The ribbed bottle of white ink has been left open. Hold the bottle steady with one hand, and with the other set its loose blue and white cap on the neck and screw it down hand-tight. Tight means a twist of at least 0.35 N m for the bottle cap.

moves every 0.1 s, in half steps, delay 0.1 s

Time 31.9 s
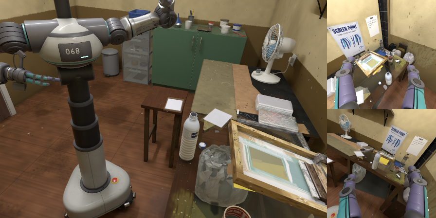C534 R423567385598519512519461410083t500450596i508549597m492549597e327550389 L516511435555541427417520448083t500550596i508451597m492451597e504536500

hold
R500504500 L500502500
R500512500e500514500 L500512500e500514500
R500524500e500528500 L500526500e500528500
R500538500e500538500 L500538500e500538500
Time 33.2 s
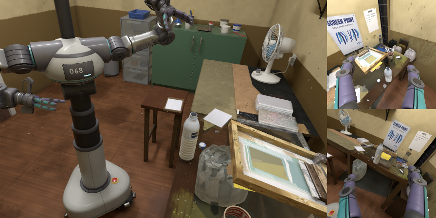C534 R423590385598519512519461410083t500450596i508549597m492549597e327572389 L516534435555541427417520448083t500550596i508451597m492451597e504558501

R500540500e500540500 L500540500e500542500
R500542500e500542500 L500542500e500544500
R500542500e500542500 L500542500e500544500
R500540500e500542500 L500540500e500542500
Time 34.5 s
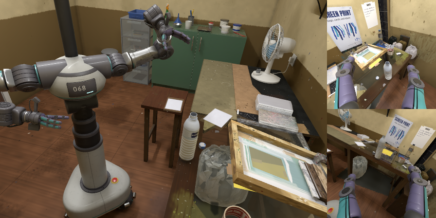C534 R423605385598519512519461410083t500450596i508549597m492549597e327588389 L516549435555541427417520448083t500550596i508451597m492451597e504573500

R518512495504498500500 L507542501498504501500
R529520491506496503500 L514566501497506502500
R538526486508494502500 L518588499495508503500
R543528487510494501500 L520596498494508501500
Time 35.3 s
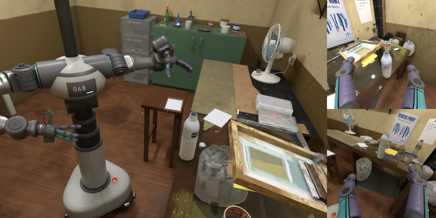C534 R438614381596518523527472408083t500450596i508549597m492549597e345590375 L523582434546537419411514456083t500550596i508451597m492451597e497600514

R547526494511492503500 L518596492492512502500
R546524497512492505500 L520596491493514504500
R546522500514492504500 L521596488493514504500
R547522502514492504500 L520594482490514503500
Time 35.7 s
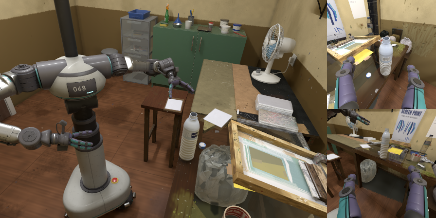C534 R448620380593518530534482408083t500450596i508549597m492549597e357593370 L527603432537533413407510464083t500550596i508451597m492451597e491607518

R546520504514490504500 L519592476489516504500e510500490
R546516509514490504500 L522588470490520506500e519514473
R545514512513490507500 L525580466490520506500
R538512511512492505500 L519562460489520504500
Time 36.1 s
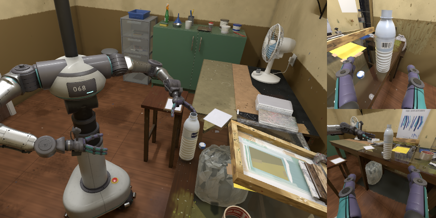C534 R458624381590517539541493409083t500450596i508549597m492549597e370594368 L531623426524527407403504476083t500550596i508451597m492451597e494611513

R528508510509494504500 L511542457489520504500
R516504509506496503500 L502520467492514502500
R506502503503498501500 L498506485496506500500
R500500500
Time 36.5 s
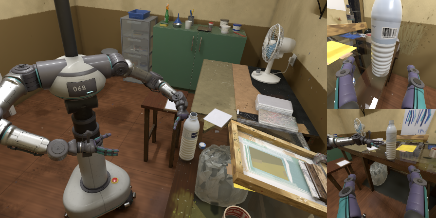C534 R464625383588517544545500411083t500450596i508549597m492549597e376595368 L533631418512521403401500488083t500550596i508451597m492451597e494621504

hold
L500498500
L503500501502500499500
L511506508507494501500
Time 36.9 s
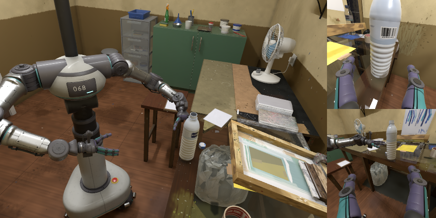C534 R464625383588517544545500411083t500450596i508549597m492549597e376595368 L534631418512521403401500488083t500550596i508451597m492451597e494621504

L526514518513482502500
L540518526516472500500
L548516533518468495500
L550506532513468491500e525434512
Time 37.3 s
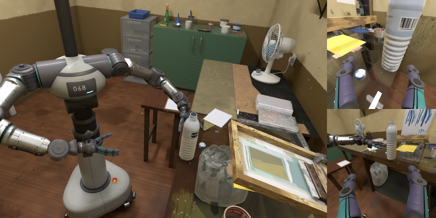C534 R464625383588517544545500411083t500450596i508549597m492549597e376595368 L542635424530531410405503470083t500550596i508451597m492451597e498612507

L539494522505476488500
L519482505495490487500e527424492
L496478489487506489500e529422477
L471482473485522497500e525436468
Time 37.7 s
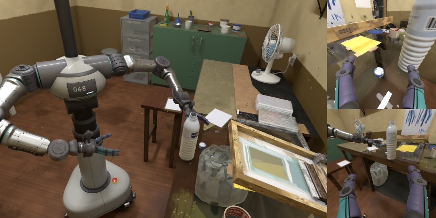C534 R464626383588517544545500411083t500450596i508549597m492549597e376595368 L547632425540526412408511462083t500550596i508451597m492451597e504596505

L454488471487530505500
L445498471491534512500
L451502477493530513500
L465502487497520511500
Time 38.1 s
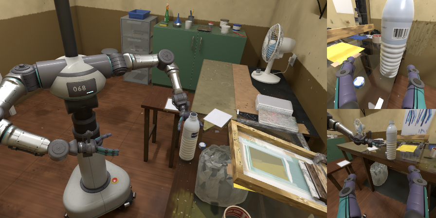C534 R464626383588517544545500411083t500450596i508549597m492549597e376595368 L535631419516521404401502484083t500550596i508451597m492451597e508587498

L484500495498510505500
hold
hold
L506504474
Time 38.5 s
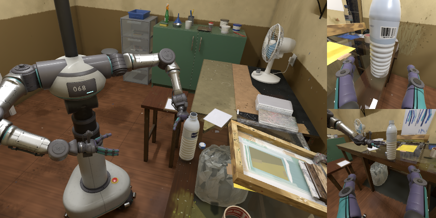C534 R464625383588517544545500411083t500450596i508549597m492549597e376595368 L533631418511521403401500488083t500550596i508451597m492451597e508586496

L508508445
L509514429
L509514426t500498500i500502500m500502500
L507512439t500495500i500505500m500505500
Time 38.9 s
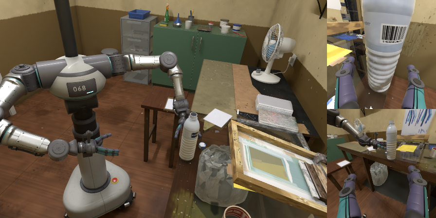C534 R464626383588517544545500411083t500450596i508549597m492549597e376595368 L535634404511521403401500488083t500549596i508451597m492451597e511585480

L504508457502498499500t500495500i500505500m500505500
L502504478t500496500i500504500m500504500
L501500493500500500500t500493501i500505501m500505501
Lt500501500i500501500m500501500
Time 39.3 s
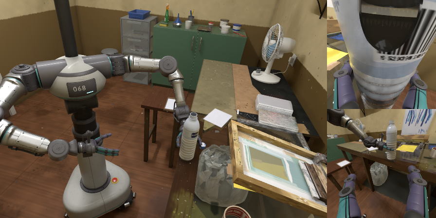C534 R464625383588517544545500411083t500450596i508549597m492549597e376595368 L536635398512521403401500488074t500543596i508457597m492457597e511586473

Lt500498500i500502500m500502500
Lt500498499i500503499m500503499
hold
Lt500497500i500504500m500504500
Lt500497500i500505500m500505500
Lt500497500i500505500m500505500
Lt500497500i500505500m500505500
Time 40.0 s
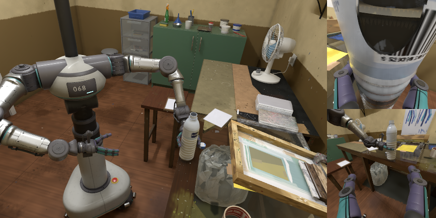C534 R464626383588517544545500411083t500450596i508549597m492549597e376595368 L536635398512521403401500488060t500537596i508466597m492466597e511586473

Lt500497500i500505500m500505500
Lt500497500i500505500m500505500
Lt500497500i500505500m500505500
Lt500496500i500505500m500501500
Lt500501500i500505500
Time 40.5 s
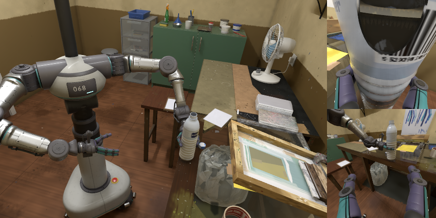C534 R464626383588517544545500411083t500450596i508549597m492549597e376595368 L536635398512521403401500488053t500534596i508471597m492469597e511586473

Lt500489500i500508500m500509500
Lt500477496i500517497m500519497
Lt500467491i500524494m500526494
Lt500470492i500524494m500526494
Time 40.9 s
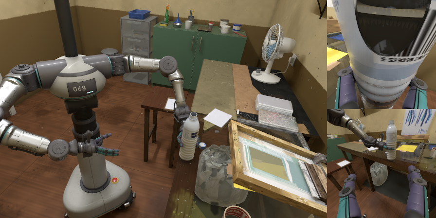C534 R464626383588517544545500411083t500450596i508549597m492549597e376595368 L535635398512521403401500488047t500530596i508473597m492471597e511586473

Lt500471491i500526493m500528493
hold
hold
hold
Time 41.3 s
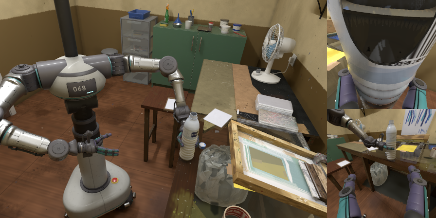C534 R464626383588517544545500411083t500450596i508549597m492549597e376595368 L535635398512521403401500488044t500528595i508474596m492472597e511586473

hold
hold
hold
L495486503500504500500
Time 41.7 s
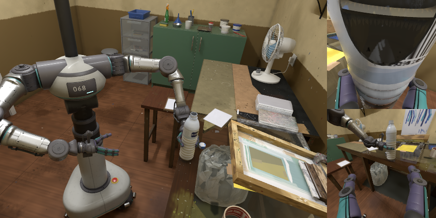C534 R464626383588517544545500411083t500450596i508549597m492549597e376595368 L535635398512521403401500488044t500528595i508474596m492472597e511586473

L487472501500508500500
L467464493500514500500
L444464490500518500500
L423472485500522500500
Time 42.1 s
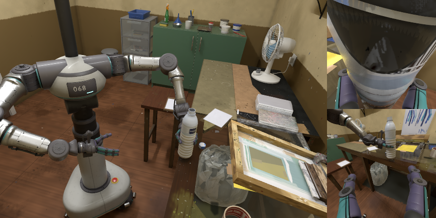C534 R464626383588517544545500411083t500450596i508549597m492549597e376595368 L530630397504521402400500496043t500528595i508474596m492472597e511582477

L409482484500526500500
L403494483499528498500
L401504482500526500500
L403516483500526500500
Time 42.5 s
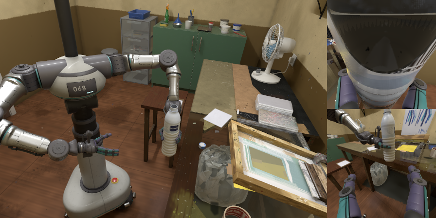C534 R464626383588517544545500411083t500450596i508549597m492549597e376595368 L510628394486521403401500515043t500528595i508474596m492472597e511581476

L406524483500528500500
L412534485500530500500
L417544486500532500500
L432550489500530500500
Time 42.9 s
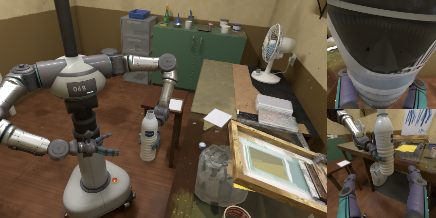C534 R464626383588517544545500411083t500450596i508549597m492549597e376595368 L489634390465521409407500536043t500528595i508474596m492472597e510585465

L450548491500526500500
L466540496502522499500
L481530499502516499500
L491516500500508500500
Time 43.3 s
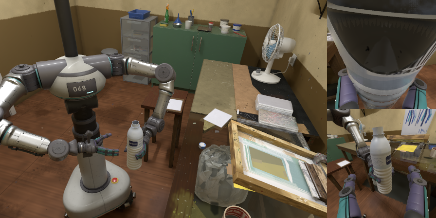C534 R464626383588517544545500411083t500450596i508549597m492549597e376595368 L479644389448521417415500553043t500528595i508474596m492472597e508590455

hold
hold
hold
hold
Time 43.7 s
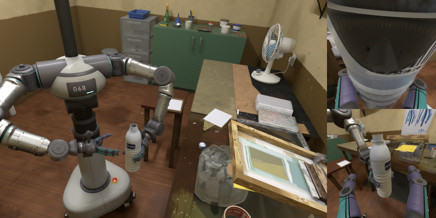C534 R464626383588517544545500411083t500450596i508549597m492549597e376595368 L478646389447521418416500555043t500528595i508474596m492472597e508591455

L502498499
hold
hold
hold
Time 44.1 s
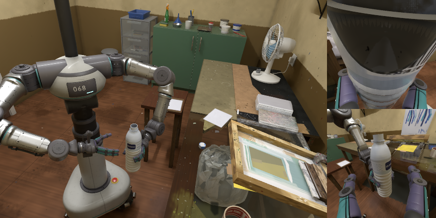C534 R464626383588517544545500411083t500450596i508549597m492549597e376595368 L478646389447521418416500555043t500528595i508474596m492472597e507591455

R528504517
R556508531
R570510539
R573512542t500502500i500498500m500498500
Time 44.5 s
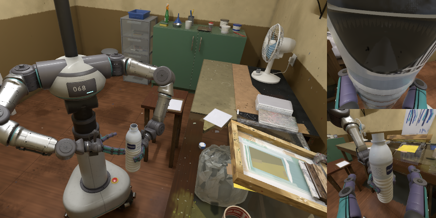C534 R472627387588517544545500411083t500450596i508549597m492549597e385598370 L478646389447521418416500555043t500528595i508474596m492472597e507591455

R562512534t500505500i500495500m500495500
R545508523
R521504513t500504500i500496500m500496500
R506500506t500507502i500495501m500495501
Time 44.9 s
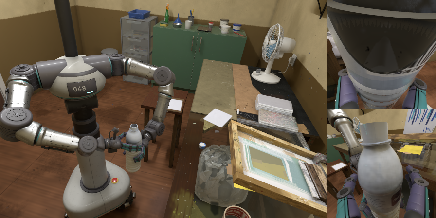C534 R484629394588517544545500411078t500455596i508544597m492544597e395601373 L478646389447521418416500555043t500528595i508474596m492472597e507591455

Rt500500499i500499500m500499500
Rt500502499i500498499m500498499
Rt500502499i500497499m500497499
Rt500503500i500496500m500496500
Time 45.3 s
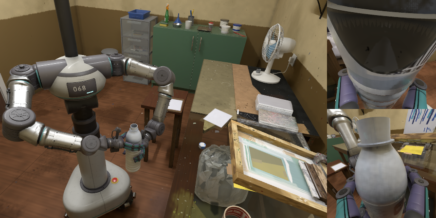C534 R485629394588517544545500411071t500458596i508541597m492541597e395601373 L478646389447521418416500555043t500528595i508474596m492472597e507591455

Rt500504500i500495500m500495500
Ri500495500m500495500
Rt500503500i500495500m500495500
Rt500503500i500495500m500495500
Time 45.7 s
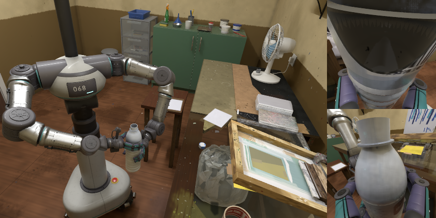C534 R485629394588517544545500411061t500462596i508535597m492535597e395601373 L478646389447521418416500555043t500528595i508474596m492472597e507591455

Ri500495500m500495500
Rt500503500i500495500m500495500
Rt500503500i500495500m500495500
Rt500504500i500495500m500495500
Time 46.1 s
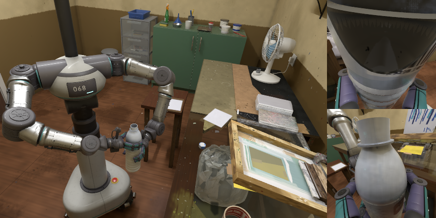C534 R485629394588517544545500411053t500465596i508530597m492530597e395601373 L478646389447521418416500555043t500528595i508474596m492472597e507591455

Rt500504500i500495500m500495500
Rt500504500i500495500m500501500
Rt500504500m500496500
Rt500517498i500487498m500486498
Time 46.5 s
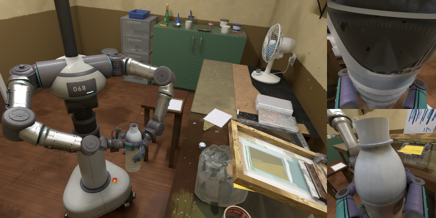C534 R485629394588517544545500411048t500468596i508526597m492529597e395601373 L478646389447521418416500554043t500528595i508475596m492472597e507591455

Rt500528493i500479495m500476495 Lt500473492m500527492
Rt500530491i500476493m500475493
Rt500530489i500473491m500472491
hold
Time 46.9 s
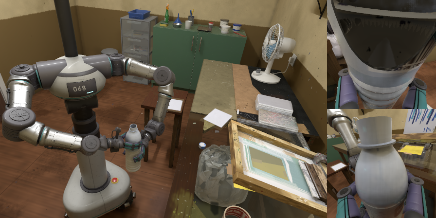C534 R485629394588517544545500411040t500473595i508524596m492525596e395601373 L478646389447521418416500554042t500528595i508475596m492473596e507591455

hold
Rt500528490 L500498500t500479495i500518496m500520495
Lt500493499i500506499m500507499
Lt500501500i500500501m500500501
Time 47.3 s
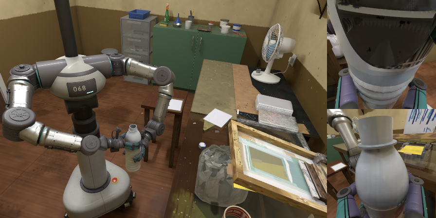C534 R485629394588517544545500411039t500474595i508524596m492525596e395601373 L478646389447521418416500554043t500528595i508475596m492473596e507591455

Li500499500m500499500
Lt500499500
Lt500499500i500500499m500500499
Lt500501500i500498500m500498500
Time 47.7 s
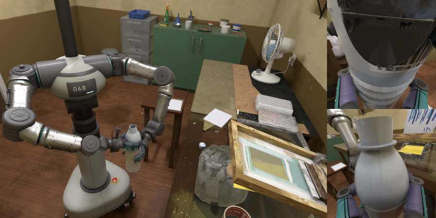C534 R485629394588517544545500411039t500474595i508524596m492525596e395601373 L478646389447521418416500555048t500531595i508473596m492470597e507591455

Lt500505500i500492500m500494500
Lt500510500i500487500m500490500
Lt500510501i500489500m500491500
Lt500506501
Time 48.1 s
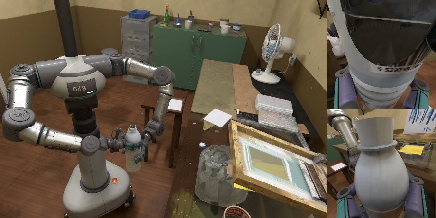C534 R485629394588517544545500411039t500474595i508524596m492525596e395601373 L478646389447521418416500555063t500538595i508463597m492463597e507591455

Lt500501501i500498500m500498500
hold
hold
L500498504
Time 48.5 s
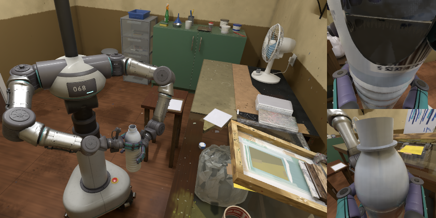C534 R485629394588517544545500411039t500474595i508524596m492525596e395601373 L478646389447521418416500555070t500541596i508460597m492460597e507591455

L511494519t500504500i500496500m500496500e505488509
L528488537t500508500i500493500m500492500
L545482553504496500500t500508500i500492500m500492500
L560476563511494499500t500501500i500502500m500503500
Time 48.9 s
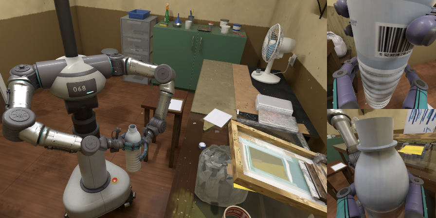C534 R485629394588517544545500411039t500474595i508524596m492525596e395601373 L483644394447521418416500554081t500547596i508454597m492454597e509587461

L567472563515490498500t500489500i500510500m500510500
L570470557521486497500i500512500m500512500
L573470549529480495500t500490499i500510500m500505500e491436542
L574472543536474494500t500494499i500504500m500504500e484430525
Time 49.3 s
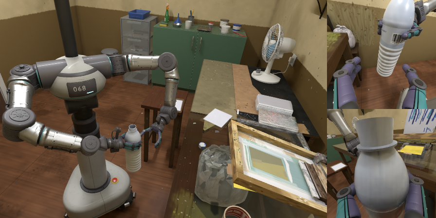C534 R485629394588517544545500411039t500474595i508524596m492525596e395601373 L498638407455534417411495546064t500538597i508463597m492463597e510575473

L576474538538470495500t500499500i500502500m500503500e478432510
L576474534537468493500t500492501i500510500m500512500e474436494
L576476529535466492500t500503500i500501500m500502500e473444481
L574480526533464493500t500501500e474454469
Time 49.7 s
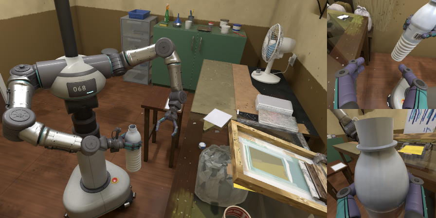C534 R485629394588517544545500411039t500474595i508524596m492525596e395601373 L516633415477559423403490521051t500532597i508470597m492470597e504561472

L571486520533464493500t500501499
L570490516532462492500
L566494512530462488500
L560500510530462488500
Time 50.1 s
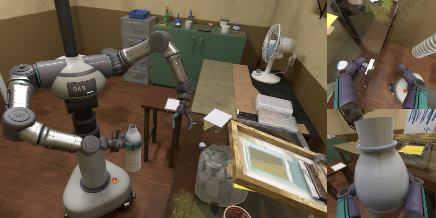C534 R485629394588517544545500411039t500474595i508524596m492525596e395601373 L532630420502577436401494490055t500533596i508467597m492467597e499555463

L554508507527460487500
L547516502524460486500
L540524498524460486500
L532530496524462485500
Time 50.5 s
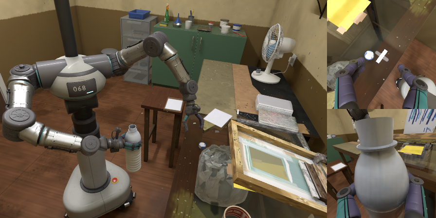C534 R485629394588517544545500411039t500474595i508524596m492525596e395601373 L544633421526587458408509461055t500533596i508467597m492467597e495558449

L520530496517468486500
L510526497510478490500
L503514498506488494500
hold
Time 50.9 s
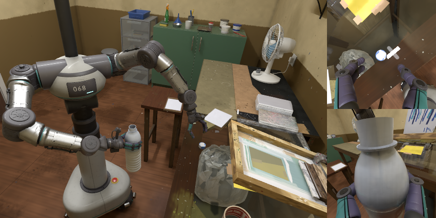C534 R485629394588517544545500411039t500474595i508524596m492525596e395601373 L549639420541588475420522445055t500533596i508467597m492467597e492563440

hold
hold
hold
hold
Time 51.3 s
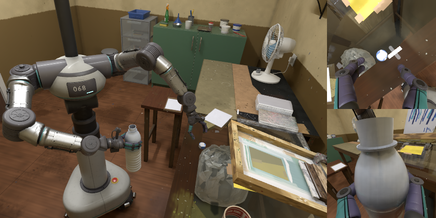C534 R485629394588517544545500411039t500474595i508524596m492525596e395601373 L549640420542588476420523444055t500533596i508467597m492467597e492563440

hold
hold
L511512496505500509500t500496500i500503500m500503500
L524528489510500517500t500494500i500505500m500505500
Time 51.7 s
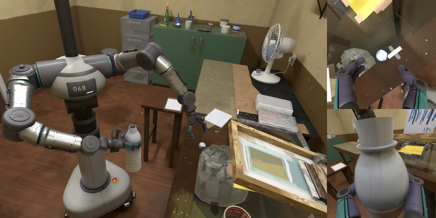C534 R485629394588517544545500411039t500474595i508524596m492525596e395601373 L549640420541588476420522444054t500533596i508467597m492467597e492566438

L524536485512500521500t500495500
L519536489514500524500i500504500m500504500
L512534493515500526500i500503500m500503500
L507530496513500523500t500502500i500501500m500501500
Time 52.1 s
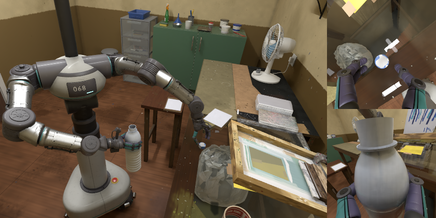C534 R485629394588517544545500411039t500474595i508524596m492525596e395601373 L554648418525596486417513446044t500528596i508472597m492472597e496584436

L503522498509500516500t500496500i500505500m500505500
L500514500504500507500t500499500i500501500m500501500
L500506500
L500500500500500500500
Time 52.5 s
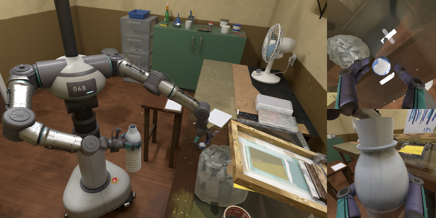C534 R485629394588517544545500411039t500474595i508524596m492525596e395601373 L554653417515598491416508447040t500526596i508475597m492475597e499591439

hold
Lt500498500i500502500m500502500
Lt500495500i500505500m500505500
hold
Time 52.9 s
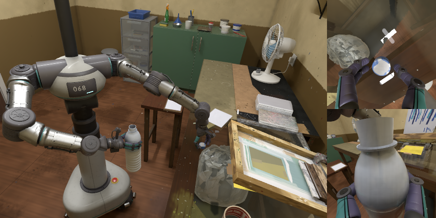C534 R485629394588517544545500411039t500474595i508524596m492525596e395601373 L554653417515599491416508447039t500526596i508475597m492475597e499592439

Lt500495500i500505500m500505500
Lt500495500i500505500m500505500
Lt500495500i500505500m500505500
Lt500495500i500505500m500505500
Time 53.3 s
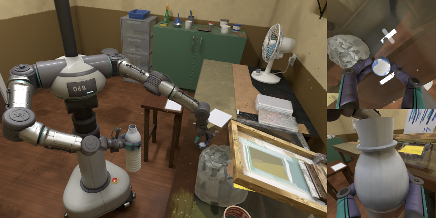C534 R485629394588517544545500411039t500474595i508524596m492525596e395601373 L554653417515598491416508447028t500520596i508481597m492481597e499592439

Lt500501500i500503500m500501500
Lt500495499i500503499m500503499
Lt500491497i500506498m500507498
Lt500487496i500508497m500509497
